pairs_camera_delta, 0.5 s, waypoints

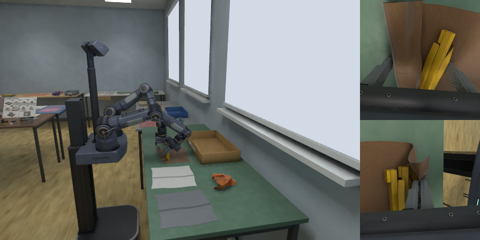R -114 248 1614, -70 71 5, -69 -66 -30, 2. L -127 248 1727, 8 99 12, 98 -9 17, 97. Base. Camera 688, 0 -97 -25

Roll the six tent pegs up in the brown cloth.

R: position x=+0 y=+0 z=+0 grip=+2 | L: position x=-2 y=+1 z=+0 rotation rx=-0.1 ry=+0.3 rz=+0.4 grip=-10 | base forward=+0 left=+0 turn_left=-0.1
